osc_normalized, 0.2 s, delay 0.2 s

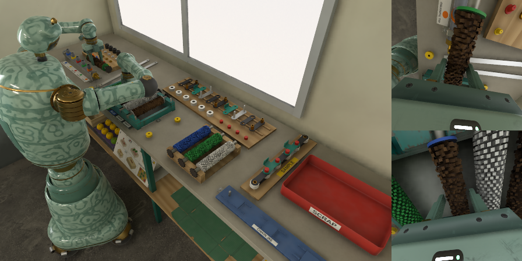R 463 -3 47, -1 -1 -100, 0 -100 1, 57. L 449 340 133, -1 0 -100, 100 3 -1, 47. Base. Camera -142 -1180 888, 51 56 -66, 73 -68 -2

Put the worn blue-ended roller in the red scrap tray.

[-0.001, -0.002, 0.009, 0.000, 0.000, 0.000, 0.46, 0.000, 0.000, 0.000, 0.000, 0.000, 0.000, 0.45, 0.000, 0.000, 0.000]
